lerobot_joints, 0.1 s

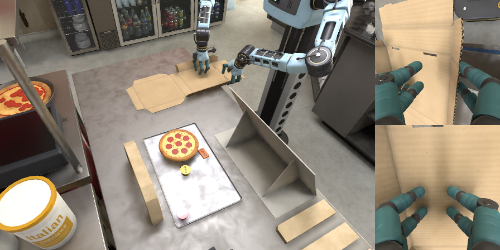R joints 63 36 -96 88 68 -69 -33, 456 -154 18, 0 0 -100, 1 100 0, 32, tips 18 -26 131, 19 22 130, -19 22 130, -19 -25 131. L joints 50 39 -86 106 67 -51 -26, 372 10 54, 0 -50 -87, 0 87 -50, 50, tips 19 36 132, 19 -31 131, -19 -31 131, -19 37 132. Torso joints 840. Base. Camera 1046 867 811, -30 -61 -73, -90 44 0
{"right_j1.pos": 63.2, "right_j2.pos": 36.2, "right_j3.pos": -95.5, "right_j4.pos": 87.9, "right_j5.pos": 67.6, "right_j6.pos": -68.6, "right_j7.pos": -32.6, "right_grip.pos": 29, "right_thumb_x.pos": 18.4, "right_thumb_y.pos": -26.5, "right_thumb_z.pos": 131.0, "right_index_x.pos": 18.6, "right_index_y.pos": 21.9, "right_index_z.pos": 130.0, "right_middle_x.pos": -18.6, "right_middle_y.pos": 22.3, "right_middle_z.pos": 130.1, "right_ring_x.pos": -18.6, "right_ring_y.pos": -24.7, "right_ring_z.pos": 131.0, "left_j1.pos": 50.3, "left_j2.pos": 38.9, "left_j3.pos": -86.3, "left_j4.pos": 106.0, "left_j5.pos": 67.1, "left_j6.pos": -51.1, "left_j7.pos": -26.1, "left_grip.pos": 45, "left_thumb_x.pos": 18.7, "left_thumb_y.pos": 35.8, "left_thumb_z.pos": 131.7, "left_index_x.pos": 18.6, "left_index_y.pos": -30.8, "left_index_z.pos": 131.3, "left_middle_x.pos": -18.6, "left_middle_y.pos": -30.6, "left_middle_z.pos": 130.7, "left_ring_x.pos": -18.6, "left_ring_y.pos": 36.7, "left_ring_z.pos": 131.5, "t1.pos": 839.9, "forward.pos": 0.0, "left.pos": 0.0, "turn_left.pos": 0.0}

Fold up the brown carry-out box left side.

{"right_j1.pos": 62.4, "right_j2.pos": 36.0, "right_j3.pos": -95.8, "right_j4.pos": 87.1, "right_j5.pos": 67.2, "right_j6.pos": -67.4, "right_j7.pos": -32.8, "right_grip.pos": 8, "right_thumb_x.pos": 18.4, "right_thumb_y.pos": -14.5, "right_thumb_z.pos": 128.0, "right_index_x.pos": 18.6, "right_index_y.pos": 7.9, "right_index_z.pos": 126.0, "right_middle_x.pos": -18.6, "right_middle_y.pos": 7.3, "right_middle_z.pos": 126.1, "right_ring_x.pos": -18.6, "right_ring_y.pos": -7.7, "right_ring_z.pos": 126.0, "left_j1.pos": 50.7, "left_j2.pos": 32.8, "left_j3.pos": -86.2, "left_j4.pos": 103.2, "left_j5.pos": 64.9, "left_j6.pos": -52.4, "left_j7.pos": -22.7, "left_grip.pos": 31, "left_thumb_x.pos": 18.7, "left_thumb_y.pos": 26.9, "left_thumb_z.pos": 130.7, "left_index_x.pos": 18.6, "left_index_y.pos": -30.3, "left_index_z.pos": 131.4, "left_middle_x.pos": -18.6, "left_middle_y.pos": -30.9, "left_middle_z.pos": 130.8, "left_ring_x.pos": -18.6, "left_ring_y.pos": 27.3, "left_ring_z.pos": 130.4, "t1.pos": 839.3, "forward.pos": -0.1, "left.pos": -0.1, "turn_left.pos": 0.0}
